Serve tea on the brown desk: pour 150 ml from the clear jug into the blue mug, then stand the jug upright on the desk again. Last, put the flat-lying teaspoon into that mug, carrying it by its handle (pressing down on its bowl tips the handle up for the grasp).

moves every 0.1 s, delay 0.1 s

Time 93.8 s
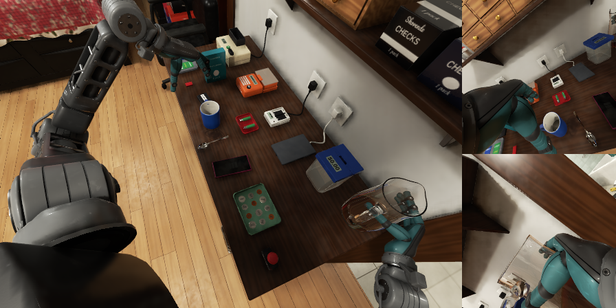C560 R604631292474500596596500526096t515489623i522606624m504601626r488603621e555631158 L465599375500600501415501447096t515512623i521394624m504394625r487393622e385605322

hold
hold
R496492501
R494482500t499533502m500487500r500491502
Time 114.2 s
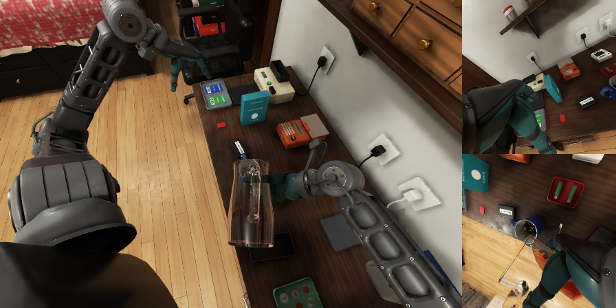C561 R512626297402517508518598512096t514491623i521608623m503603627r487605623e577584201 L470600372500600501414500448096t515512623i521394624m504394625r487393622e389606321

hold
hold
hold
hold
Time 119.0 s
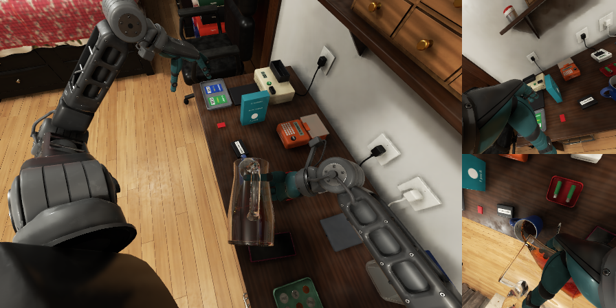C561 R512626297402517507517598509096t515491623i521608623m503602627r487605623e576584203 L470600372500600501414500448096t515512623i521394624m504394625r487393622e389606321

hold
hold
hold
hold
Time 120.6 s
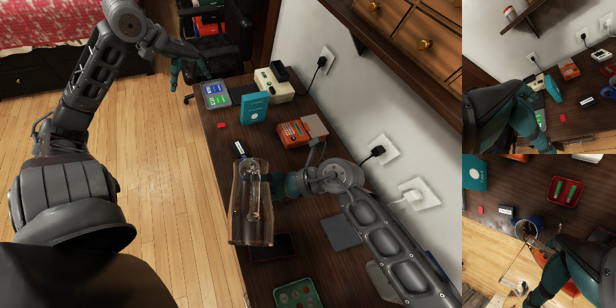C561 R512626297402517508517598511096t514491623i521608623m503602627r487605623e576584202 L470600372500600501414500448096t515512623i521394624m504394625r487393622e389606321

R500506493511500499500
R500501494512500500500
R500497495511500500500
R501495498506500500500
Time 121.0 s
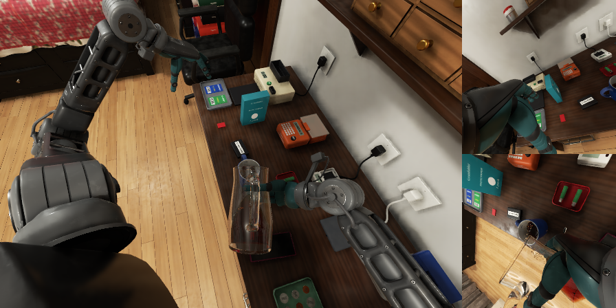C561 R512628295402516511518593531096t512491623i521608623m503602627r487605623e579588194 L470600372500600501414500448096t515512623i521394624m504394625r487393622e389606321

Rt507526503
hold
hold
hold
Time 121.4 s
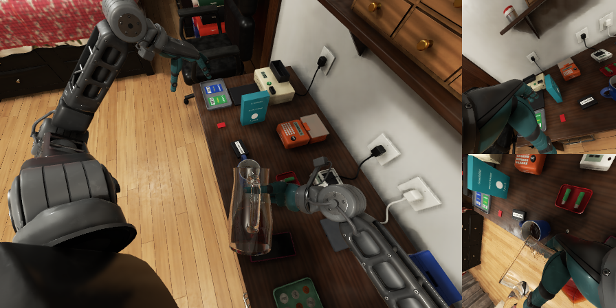C561 R512627294402515512518592535096t513491623i521608623m503602627r487605623e579590192 L470600372500600501414500448096t515512623i521394624m504394625r487393622e389606321

hold
hold
hold
hold
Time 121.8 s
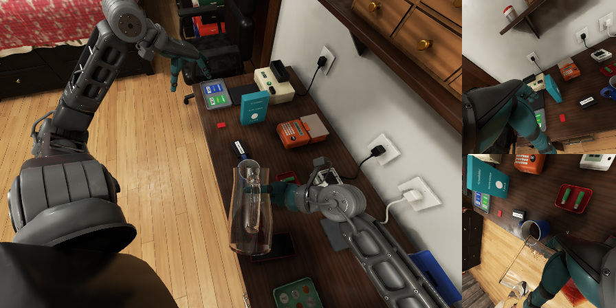C561 R512627294402515512518592535096t513491623i521608623m503602627r487605623e579590192 L470600372500600501414500448096t515512623i521394624m504394625r487393622e389606321

Rt508526503
hold
hold
hold
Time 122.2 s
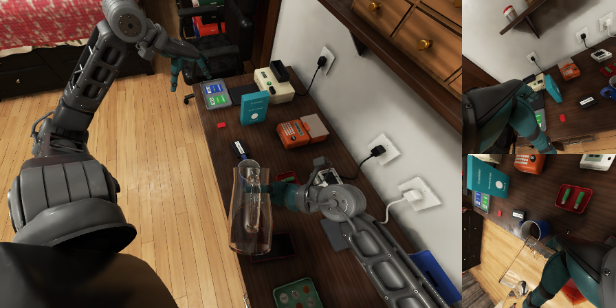C561 R512627294402515512518592535096t514491623i521608623m503602627r487605623e579590192 L470600372500600501414500448096t515512623i521394624m504394625r487393622e389606321

hold
R500498500498500500500
hold
hold
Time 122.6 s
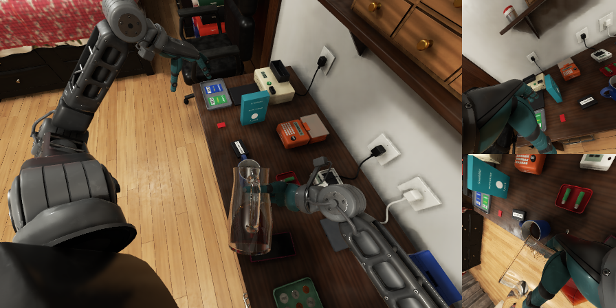C561 R512627294402515512518592535096t514491623i521608623m503602627r487605623e579590192 L470600372500600501414500448096t515512623i521394624m504394625r487393622e389606321

hold
hold
R501494497503500500500e504498490
R501488493509500500500e506500482
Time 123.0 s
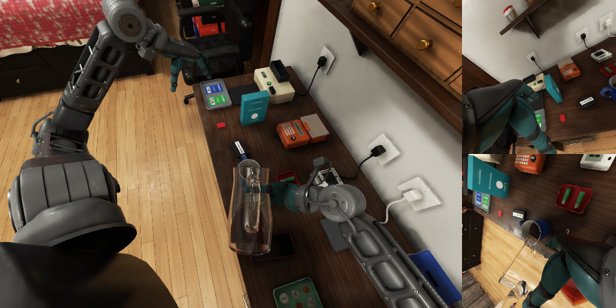C561 R512627294402515512518592536096t514491623i521608623m503602627r487605623e579590192 L470600372500600501414500448096t515512623i521394624m504394625r487393622e389606321

R500484488514500499500e507503475
R500483486516500499500e507505471
R500482484517500500500e506506468
R500481482518500500500e504507467
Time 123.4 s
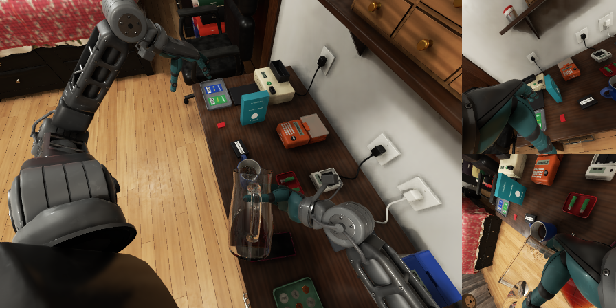C561 R512621289402513516520580556096t514491623i520608623m503602627r487604623e582592182 L470600372500600501414500448096t515512623i521394624m504394625r487393622e389606321

R499481481518499500500e502509467
R500481480517500500500e500510467
R504481477517501499500e499509462
R511483472517503498500e497507454
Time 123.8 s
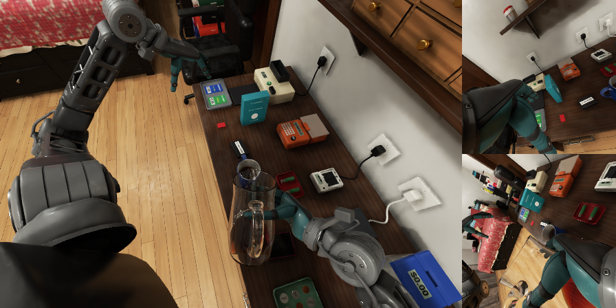C561 R512614281402509519521561577096t514491623i520608623m503602627r486604623e582596168 L470600372500600501414500448096t515512623i521394624m504394625r487393622e389606321

R520485464515506498500e494503442
R528487458514508498500t505526503m501484500e488500433
R533490455512510497500e482496429
R536492455509511497500e476493430
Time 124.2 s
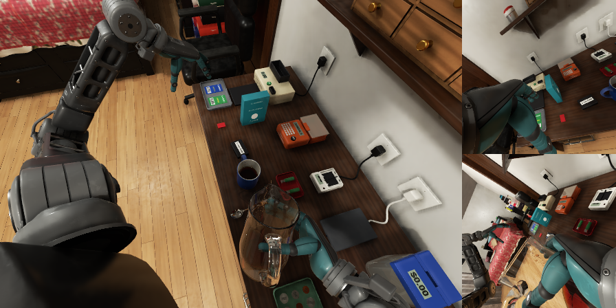C561 R521608266405507531531540586096t514490623i520607623m502602627r486604623e579599145 L470600372500600501414501448096t515512623i521394624m504394625r487393622e389606321

R537494456507512497500e472487434
R537495457507512497500e469481439
R538496457506512497500e467476445
R537496459505511498500e469470454
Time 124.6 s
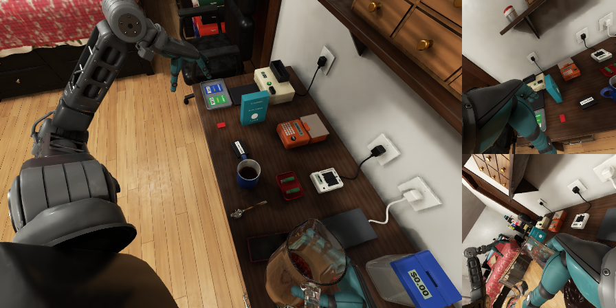C561 R536606248413508549549527583096t514490623i519607623m502602627r486604623e567594117 L470600372500600501414501448096t515512623i521394624m504394625r487393622e389606321

R527497471503508499500e478476470
R516497484502504500500t503526503e488486486
R509498492501502500500e491497492
R508498492501503500500e488503492
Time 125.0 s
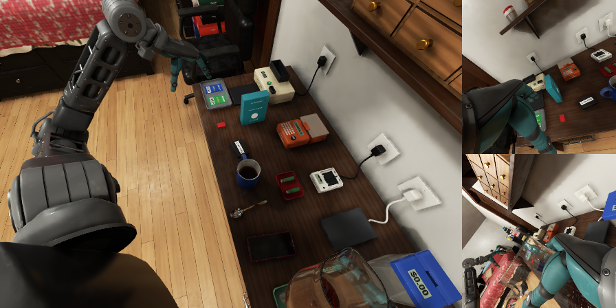C561 R546605238419507558558521579096t514490623i519607624m502602627r486604623e557585103 L470600372500600501414501448096t515512623i521394624m504394625r487393622e389606321

R508499490501503500500e487504491
R509498489501503500500e487503492
R510497490500503500500
R509497491500503500500e487504493
